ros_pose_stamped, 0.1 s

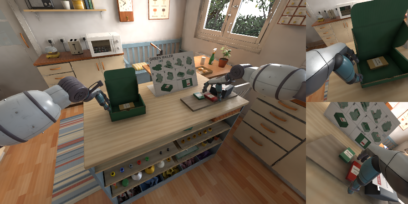R 759 -673 52, 3 -10 -100, 98 21 1, 111, tips 22 -8 154, 30 124 155, 6 124 155. L 827 49 89, 0 -38 -92, -99 -10 4, 47, tips 22 -25 153, 31 -93 154, 6 -93 154. Base. Head -19 38. Camera 205 -28 552, 75 -26 -61, -33 -95 0
right_pose: {position: {x: 0.7593, y: -0.6729, z: 0.0524}, orientation: {x: 0.629, y: 0.776, z: -0.029, w: 0.040}}
right_gripper: {position: 0.1113}
right_thumb: {thumb_x: 0.0218, thumb_y: -0.0079, thumb_z: 0.1536}
right_index: {index_x: 0.0298, index_y: 0.1237, index_z: 0.1547}
right_middle: {middle_x: 0.0057, middle_y: 0.1240, middle_z: 0.1546}
left_pose: {position: {x: 0.8269, y: 0.0492, z: 0.0891}, orientation: {x: 0.731, y: -0.654, z: 0.130, w: 0.144}}
left_gripper: {position: 0.0470}
left_thumb: {thumb_x: 0.0222, thumb_y: -0.0254, thumb_z: 0.1530}
left_index: {index_x: 0.0307, index_y: -0.0928, index_z: 0.1543}
left_middle: {middle_x: 0.0056, middle_y: -0.0928, middle_z: 0.1539}
base: {forward: 0.0000, left: 0.0000, turn_left: 0.000}
head: {pan: -0.332, tilt: 0.661}

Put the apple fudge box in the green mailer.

right_pose: {position: {x: 0.7612, y: -0.6735, z: 0.0394}, orientation: {x: 0.629, y: 0.776, z: -0.030, w: 0.040}}
right_thumb: {thumb_x: 0.0218, thumb_y: -0.0077, thumb_z: 0.1537}
right_middle: {middle_x: 0.0058, middle_y: 0.1243, middle_z: 0.1546}
left_pose: {position: {x: 0.8265, y: 0.0487, z: 0.0740}, orientation: {x: 0.734, y: -0.652, z: 0.126, w: 0.143}}
left_gripper: {position: 0.0491}
left_thumb: {thumb_x: 0.0210, thumb_y: -0.0233, thumb_z: 0.1535}
left_index: {index_x: 0.0297, index_y: -0.0928, index_z: 0.1544}
left_middle: {middle_x: 0.0056, middle_y: -0.0923, middle_z: 0.1538}
base: {forward: 0.0001, left: 0.0000, turn_left: 0.000}
head: {pan: -0.330, tilt: 0.661}
